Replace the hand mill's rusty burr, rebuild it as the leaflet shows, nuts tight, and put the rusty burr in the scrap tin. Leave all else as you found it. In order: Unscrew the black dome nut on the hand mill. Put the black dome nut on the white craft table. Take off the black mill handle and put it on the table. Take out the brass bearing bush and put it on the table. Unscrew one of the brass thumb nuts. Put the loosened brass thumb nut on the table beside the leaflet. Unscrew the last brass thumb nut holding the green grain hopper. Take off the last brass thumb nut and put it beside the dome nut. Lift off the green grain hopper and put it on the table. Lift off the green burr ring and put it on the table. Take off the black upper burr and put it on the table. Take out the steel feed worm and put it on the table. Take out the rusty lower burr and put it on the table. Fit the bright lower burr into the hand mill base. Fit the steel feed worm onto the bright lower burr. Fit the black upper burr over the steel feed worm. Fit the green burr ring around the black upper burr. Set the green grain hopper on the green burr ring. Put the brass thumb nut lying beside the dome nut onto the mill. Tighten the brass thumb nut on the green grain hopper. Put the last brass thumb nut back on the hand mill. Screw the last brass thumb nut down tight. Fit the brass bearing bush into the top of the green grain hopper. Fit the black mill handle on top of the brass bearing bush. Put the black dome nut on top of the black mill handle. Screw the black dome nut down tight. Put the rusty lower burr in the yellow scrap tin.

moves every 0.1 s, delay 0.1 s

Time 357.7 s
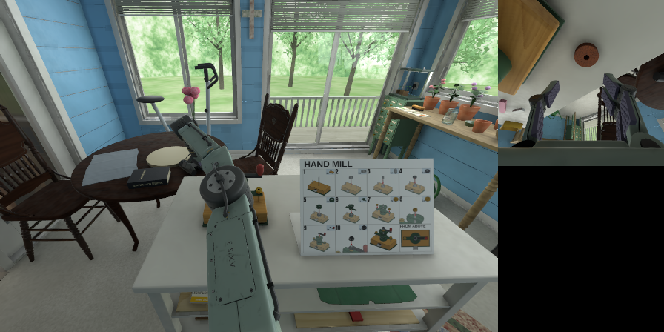C529 R462612430531590531428500569074e489564334

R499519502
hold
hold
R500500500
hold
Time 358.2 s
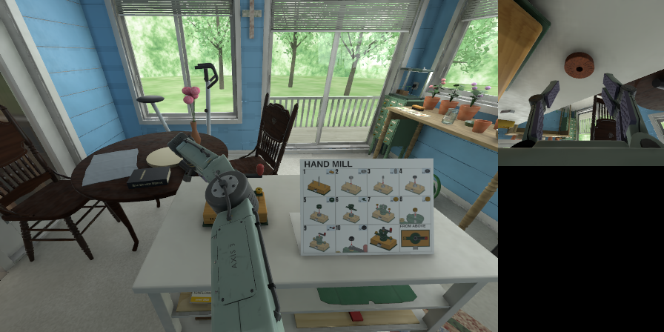C529 R461621432533587537425500566074e491567335

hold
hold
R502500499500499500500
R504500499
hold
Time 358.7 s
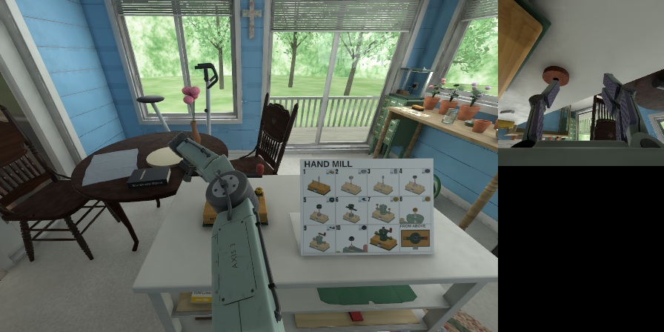C529 R461621432533587537425500566074e492567335

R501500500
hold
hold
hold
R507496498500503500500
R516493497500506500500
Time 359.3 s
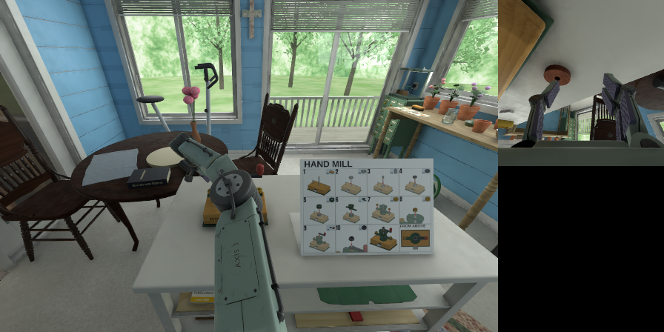C529 R462621432533587538425500566074e493566335

R528493495500509500500
R533499493500510500500e522492500
R529504494500509500500
R519506496500507500500
R510506498
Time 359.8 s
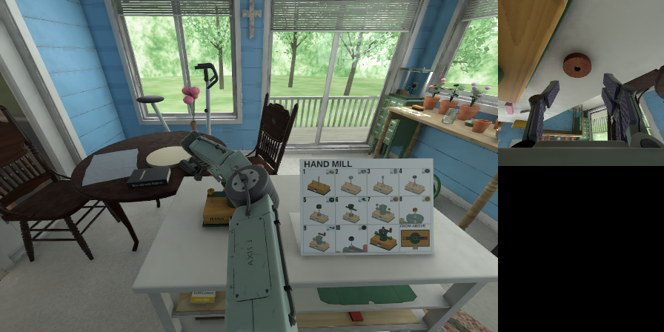C529 R475620429538587533435500576074e502563335

hold
hold
hold
hold
R500507500500501500500
R500514501
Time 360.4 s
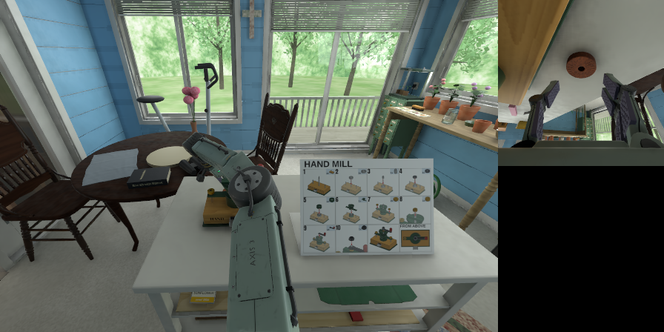C529 R477621429539587532437500578074e504564335

R500517501
R501514501
R501511500
R500510500
hold
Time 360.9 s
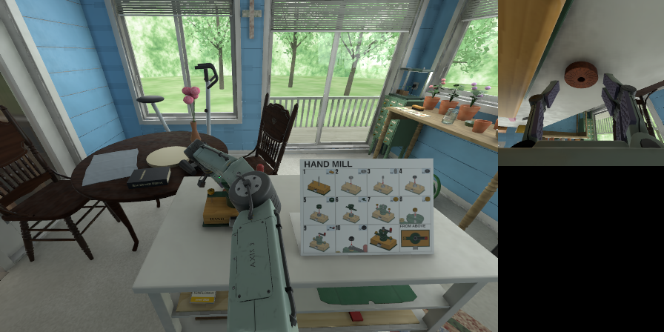C529 R477628429539587531438500578074e503567335

R500502500
hold
hold
R500500500500500500460
R500500500500500500460
R500500500500500500460
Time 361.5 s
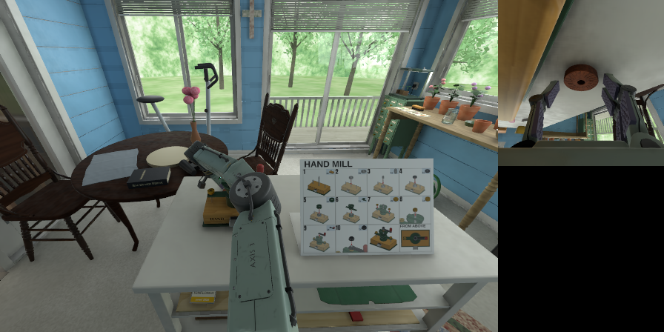C529 R477629429539587531438500578072e504568335

R500500500500500500460
R500500500500500500460
R500500500500500500490
R500500500500500500490
R500500500500500500490
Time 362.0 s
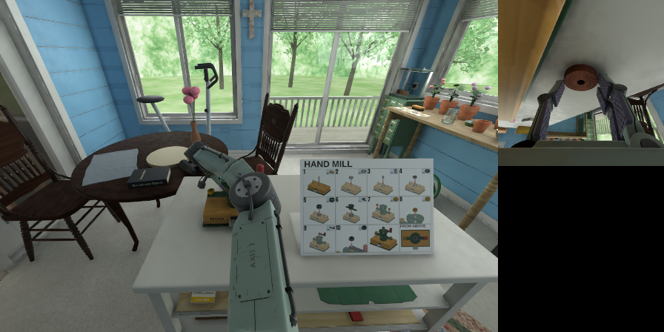C529 R477629429539587531438500578057e504568335

hold
hold
R500494499
R500483499500499500500
R501467496e505479495
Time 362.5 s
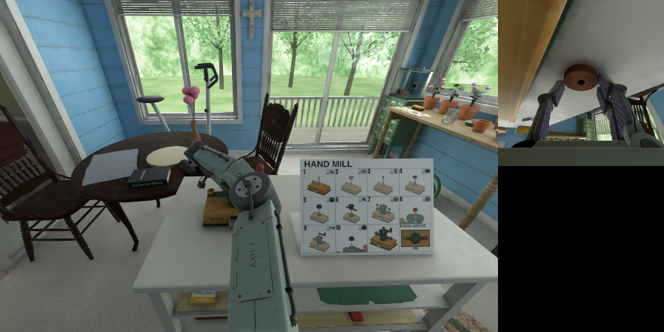C529 R477628429539587531437500578056e504568335

R503454492500498500500e510472493
R504447487500497500500e515467491
R506445484499497500500e517466488
R506445482499497500500e519471487
R507446481500497500500e521479489
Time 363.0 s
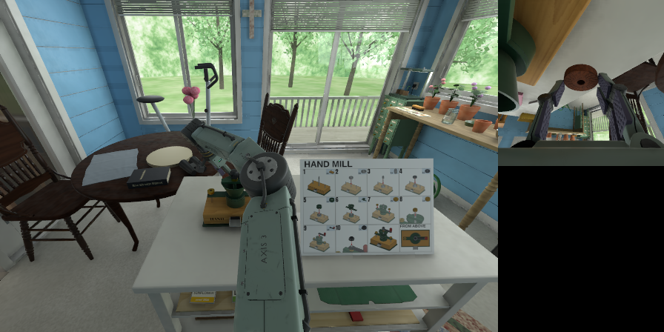C529 R479605423538587533434500575056e510554332

R508447480500497500500e521485491
R508447479500497500500
R507450480499497500500
R507451480499497499500e510485490
R507459482500497500500
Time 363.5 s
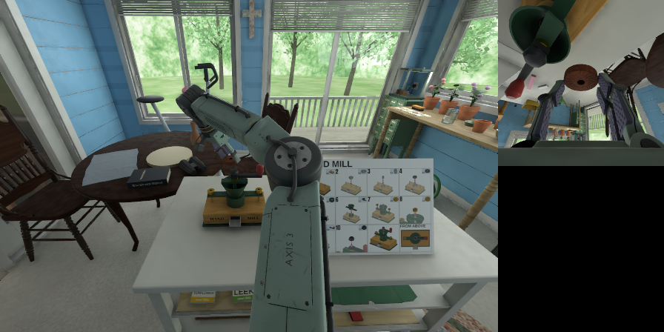C529 R482578413535587535429500571056e520544326

R506473486500498500500
R504485491
R501493495
hold
hold
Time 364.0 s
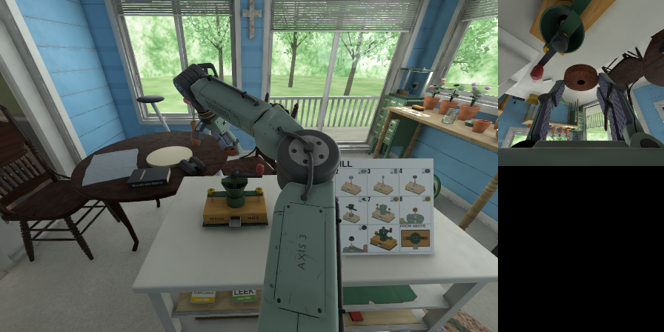C529 R485568408534587536428500569056e523540323

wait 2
B501499500
B503496499
B506492498
B509487496
B513482495
B516478494
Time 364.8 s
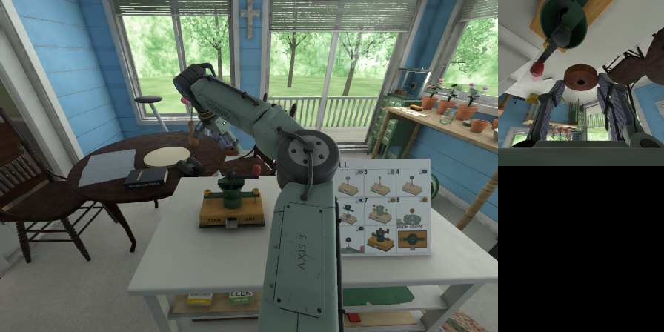C529 R485568408535587536428500569056e524540323

B519474493
R500500500 B521470492
B523467491
B526463490
R500499500 B528460489
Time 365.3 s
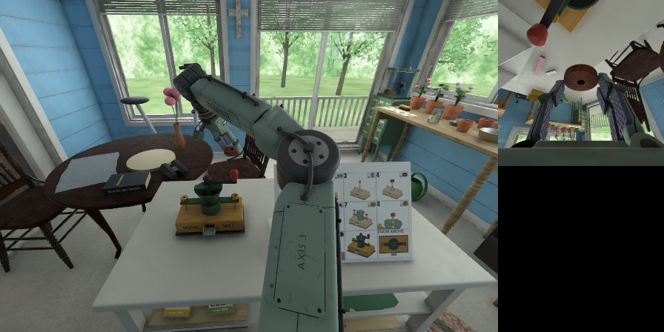C529 R485568408534587536428500569056e523540323

B530458489
B531456488
B532455488
B532454487
B533453487
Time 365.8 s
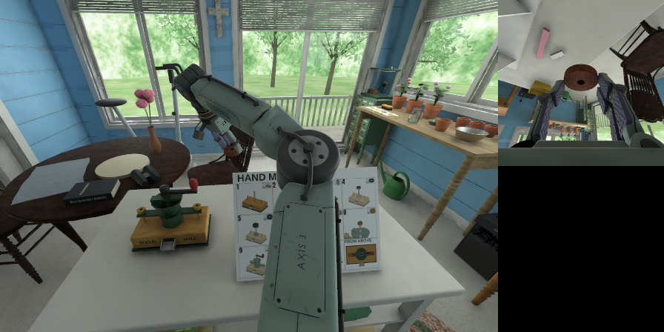C529 R485568408534587536428500569056e523540323

B534453487
B533454487
B533454487
B531455488
B530458489
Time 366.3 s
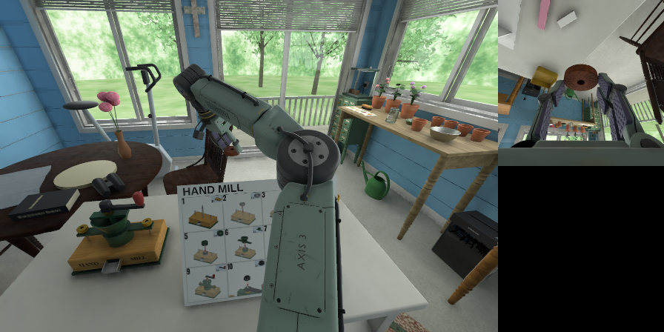C529 R484568408534587536428500569056e523540323

B528460489
B527462490
B524465491
B523468491
B519473492
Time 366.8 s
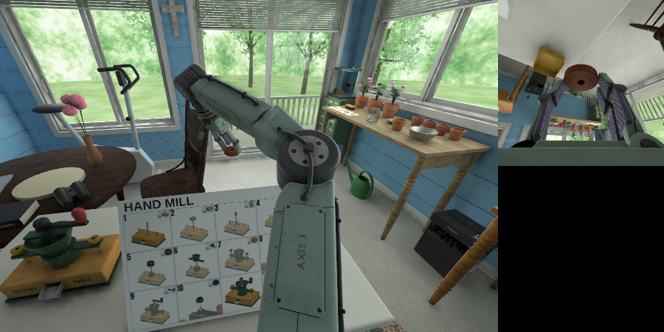C529 R485568408534587536428500569056e523540323

B517476493
B514480495
B511485496
B508490497
B505494498
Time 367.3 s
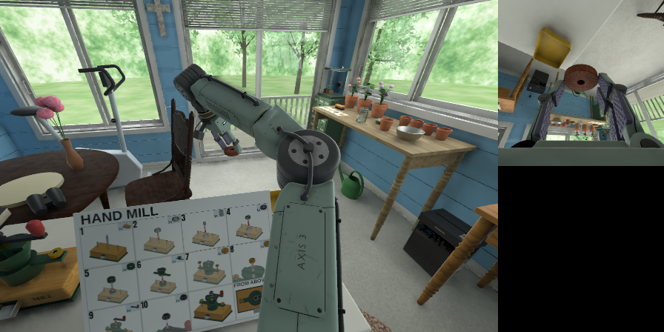C529 R484568408534587536428500569056e523540323

hold
hold
hold
R506500499500497500500
R513504498500493500500
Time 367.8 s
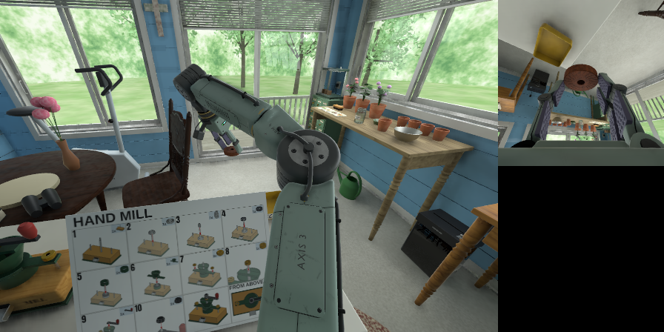C529 R484568408534587536428500569056e523540323

R523515497500487500500e539513493
R529526496500482500500e551524491
R535536496500479500500
R536540496500478500500
R534542495499477500500
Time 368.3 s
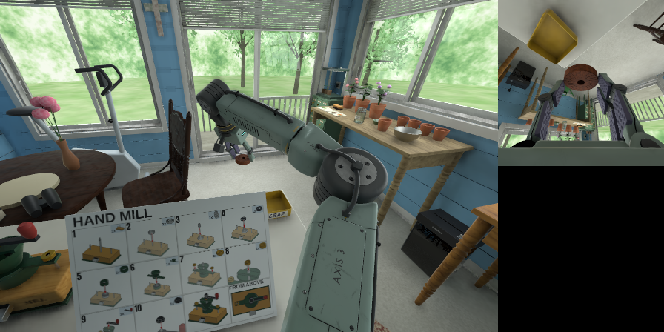C529 R494576407526586543415500553056e544548318

R534544495499476500500e549533475
R532544495500477500500e544534473
R532545495500477500500e539535472
R529544496500478500500e532535474
R526542497500479500500e525534478
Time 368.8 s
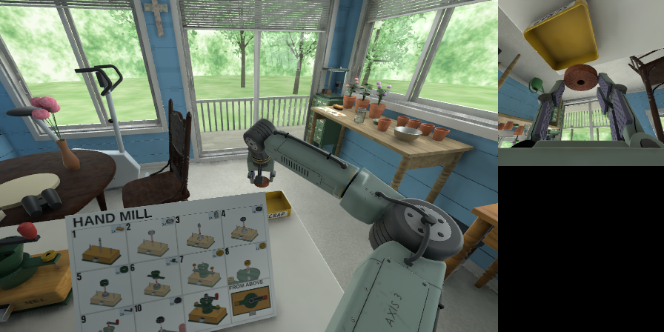C529 R513601404505586550400500510056e568565306

R518534497500483500500e518528482
R510524498500489500500e510518489
R504512499500494500500
hold
hold
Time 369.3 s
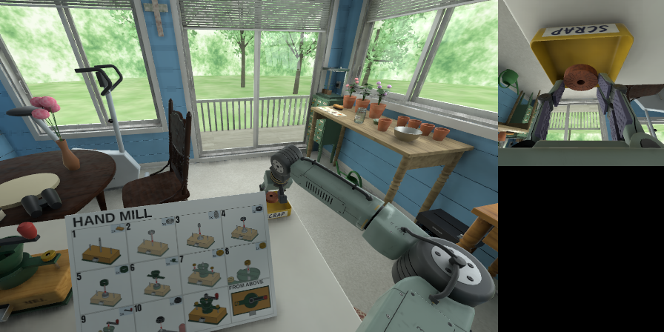C529 R521617403492586550401500484056e576577298

hold
hold
R499507499
R498516498
R498524499
R499523499
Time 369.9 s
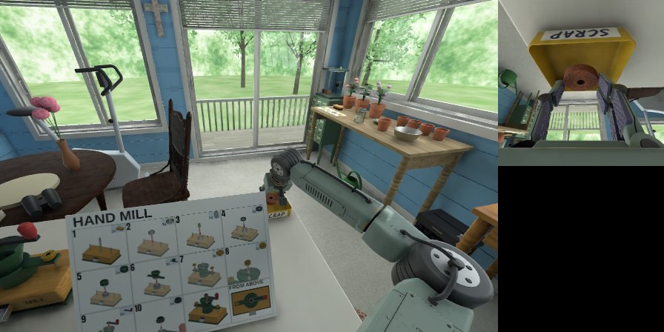C529 R521620403492586550401500484056e576579298

R500518500
R500512499
R500505500
hold
hold
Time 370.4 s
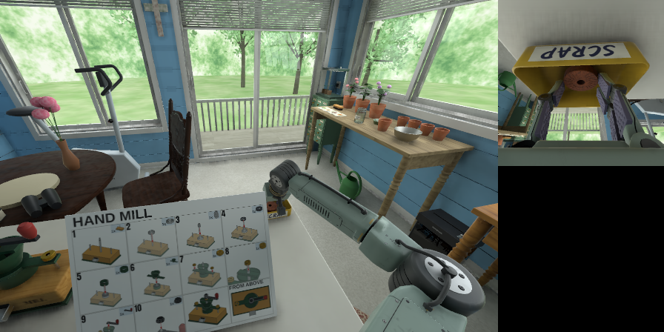C529 R521628403492586550401500484056e576584298

R500500500500500500517
hold
hold
hold
hold
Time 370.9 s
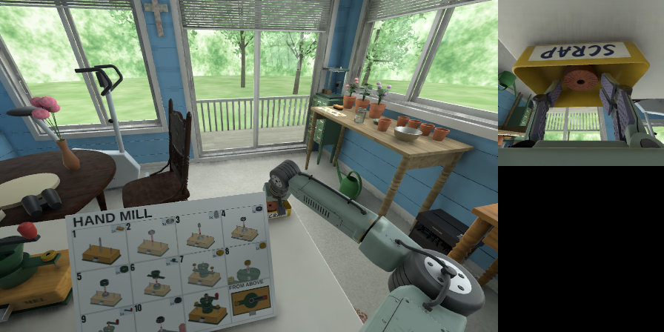C529 R521628403492586550401500484071e576584298

hold
R500493500e500493501
R500481500
R500467500
R500458500e498477501
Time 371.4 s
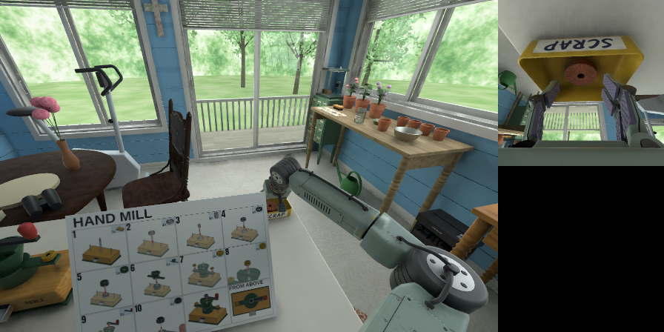C529 R521624403492586550401500484074e576582298

R500452500e496474503
R499450500e495474503
R499455500e495476502
R500465500
R500475500
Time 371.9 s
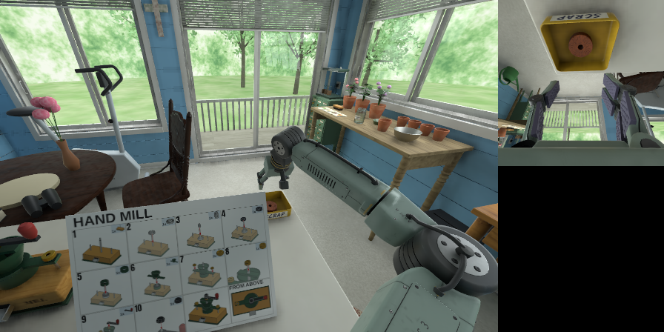C529 R521600403492586550401500484074e575570299

R500489500
hold
hold
hold
R500500500
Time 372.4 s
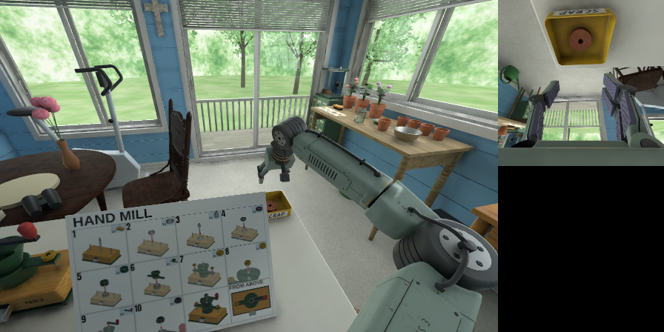C529 R521596403492586550401500484074e574567299

hold
hold
hold
hold
hold
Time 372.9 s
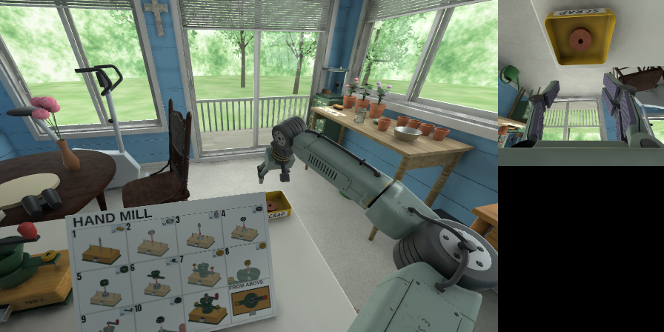C529 R521596403492586550401500484074e574567299

done
